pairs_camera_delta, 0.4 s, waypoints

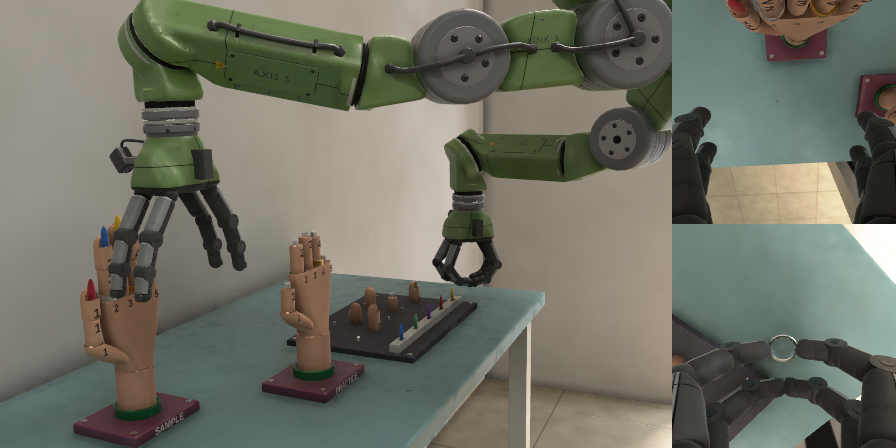R 254 118 1405, 3 98 17, 97 -7 21, 19, tips 18 -18 131, 18 17 131, -18 6 130, -18 -6 130. L -168 52 802, 4 99 16, 54 -16 83, 126, tips 18 74 147, 18 -74 147, -18 -74 147, -18 74 147. Base. Camera 1185, -3 -99 -16

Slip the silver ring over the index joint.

R: position x=-104 y=-45 z=-119 rotation rx=-0.1 ry=+11.6 rz=+1.7 grip=-15 thumb thumb_x=+0 thumb_y=+4 thumb_z=-3 index index_x=+0 index_y=-6 index_z=-3 middle middle_x=+0 middle_y=-4 middle_z=-2 ring ring_x=+0 ring_y=+4 ring_z=-2 | L: position x=+0 y=+0 z=+0 | base forward=+0 left=+0 turn_left=+0.0
